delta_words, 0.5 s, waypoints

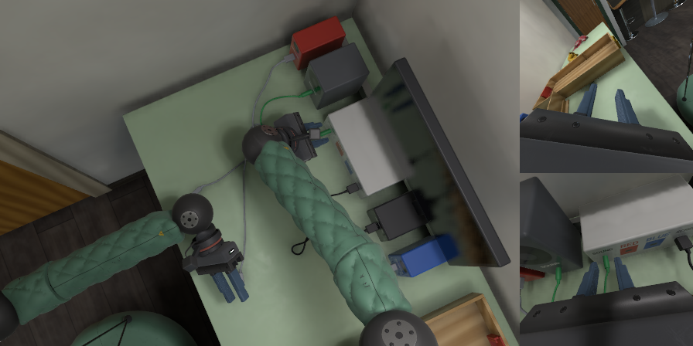R 165 1259 294, 67 68 29, 38 2 -92, 29. L -31 1221 -81, 44 31 -84, -69 71 -11, 34. Base. Camera 2133, 2 99 16, 100 -2 0

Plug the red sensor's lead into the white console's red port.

R right 37 up 126 near 41 tipaway 11 cw 12 tipleft 12 L right 6 away 19 tipaway 19 ccw 8 tipleft 26 B500500500
